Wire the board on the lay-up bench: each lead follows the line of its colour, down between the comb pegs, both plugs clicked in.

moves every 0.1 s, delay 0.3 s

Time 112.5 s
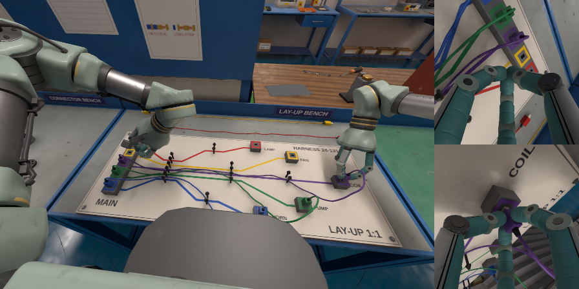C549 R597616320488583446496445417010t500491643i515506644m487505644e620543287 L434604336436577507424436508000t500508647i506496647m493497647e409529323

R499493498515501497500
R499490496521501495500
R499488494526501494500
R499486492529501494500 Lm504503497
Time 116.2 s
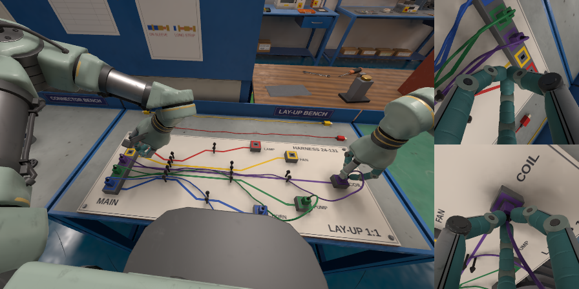C548 R596613319500600499490499401008t500491645i513507646m490506646e635544262 L434604337436577507424436508000t500508646i506496647m493497647e409529324

R499496500t500487502i507505501m491505501 L490482545500511501500t500515500i514491500m486492500
R499492504t500488503i508505502m490506502 L488483554501513501500i511494501m489494501
R500488509t500495501m494504501 L486487558501515501500t500504500m495496500
R501482516502502499500i502501500m498501500 L485494560501515501500i502499500
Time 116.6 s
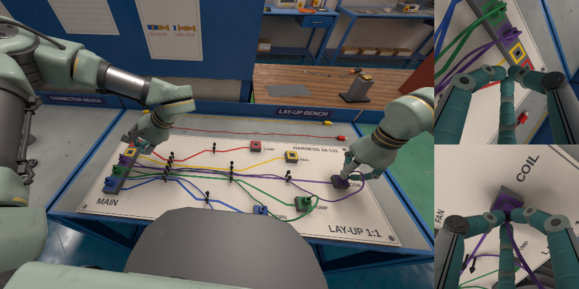C548 R596613318500600499490499400013t500485645i513508645m488507645e635544261 L433601342436577509424436511014t500516646i512492646m487494646e408526322

R503475522503504498500 L484499562501516501500
R506468529506509496500 L484505562501516501500
R509462534510514493500 L485509562501516500500i500501500m501500500
R511465540514519491500 L485514560501515500500
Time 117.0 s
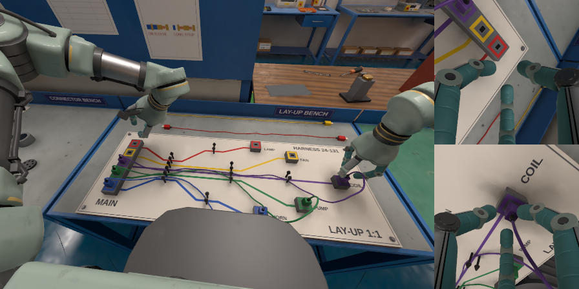C548 R597609322500600500489500401030t500478646i520511647m480511646e634542263 L429598362438576519428435523031t500523646i520488647m480489646e408524321

R510474549517522489500e486485524 L486518559501515500500
R509485557518524489500 L486522558501515501500
R508491563518525488500 L486525558501515501500
R508497564518525488500 L487525553501513501500
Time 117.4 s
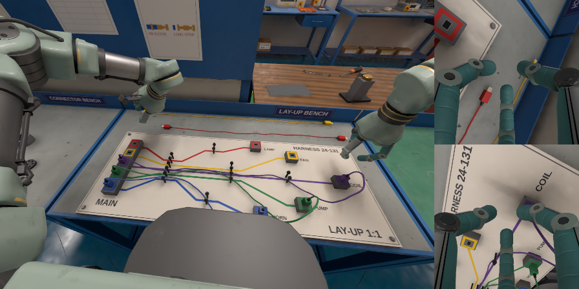C549 R600598333508599511474513404029t500478646i520511646m480511646e631537267 L424601383442576530433435535030t500523646i520489647m480489646e408531323

R508502563518525488500 L489522543501511500500
R507511560518524489500 L493515529501508500500
R507521557517522489500 L496507515
R507530555516521490500 L499502505
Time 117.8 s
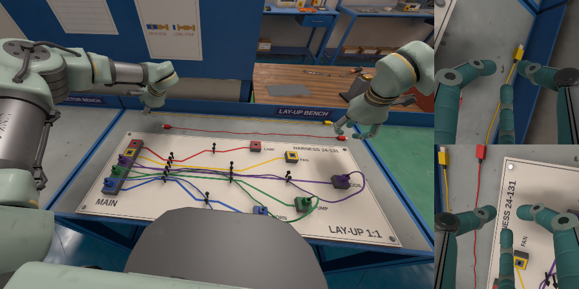C549 R604596354526593525452535420029t500478646i520511646m480511646e623536280 L420609402446575539440434545030t500523646i520489647m480489646e411541326

R507535554516521490500
R506534550515519491500e456530545 L500499499501500500500
R505529541512516492500e457525539
R503519528509511494500e466516528
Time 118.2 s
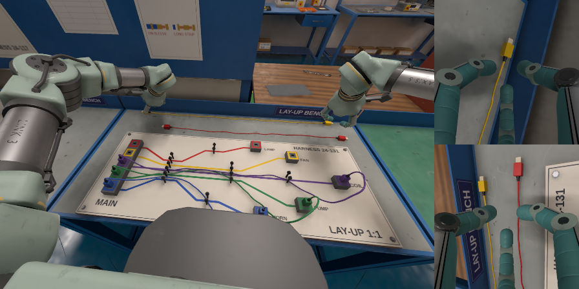C549 R607602374544584532439554442029t500478646i520511646m480511646e612542295 L419612407448575542443433548030t500523646i520489647m480489646e412544327

R502510514e479509516
Re490506508 L500498497
hold
R500498498500500500500
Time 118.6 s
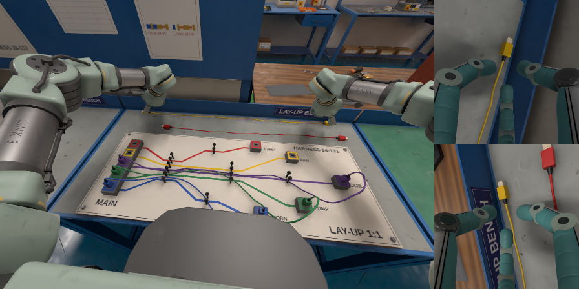C549 R609612387557575533436566461029t500478646i520511646m480511646e601548304 L419612407448574542443433547030t500523646i520489647m480489646e412544326

L500499499
hold
R502500500 L497501501
R517508507500501500500 L485508509
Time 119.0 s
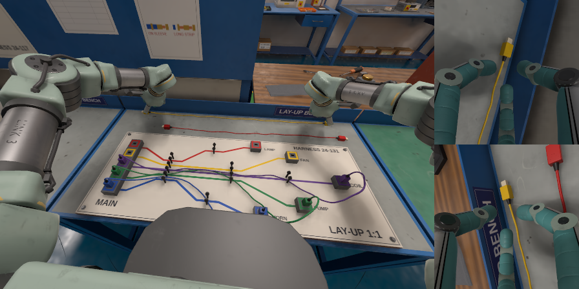C549 R609612388558574534436567463029t500478646i520511646m480511646e601548305 L419612407448574543443433547030t500523646i520489647m480489646e412544327

R534516515 L471517519500501500500
R547524521500502500500 L459524528
R549526522 L456526530
R536522515 L467522522500501500500
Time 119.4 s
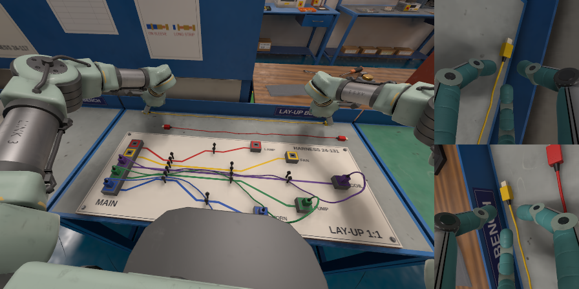C549 R614614390558574533435567463029t500478646i520511646m480511646e600551306 L415614410448574542443433547030t500523646i520489647m480489646e412547327

R520515506 L481516510
R506508500 L494508501
R501504498 L499504499
R500503499m498499501 L500503499501500500500m497501501
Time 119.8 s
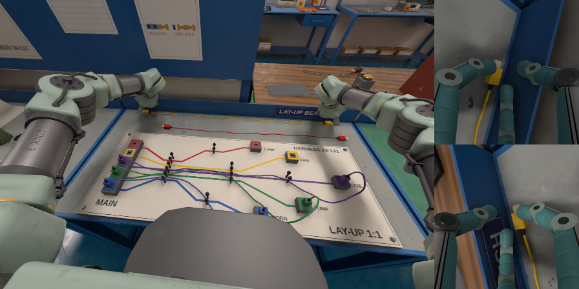C549 R626622396558575532435566463029t500478646i520511646m481512646e596560308 L404622418449575542443434548029t500523646i520489647m482488646e414556328

R499502499501502500500m498500501 L501502498501499499500
R498501495503506502500 L501501495501494497500
R497501490505512505500m497500501 L500501490502488494500m496499502
R496502485507518508500 L501502485503481491500m496498502
